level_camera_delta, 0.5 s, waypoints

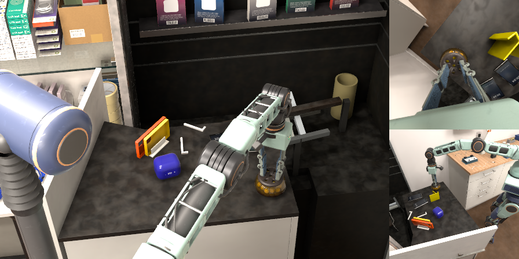R 178 1386 1333, 1 100 0, -92 1 40, 34. Camera 1463, -2 67 74, 100 3 0

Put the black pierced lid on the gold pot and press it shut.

R497452490499500500499
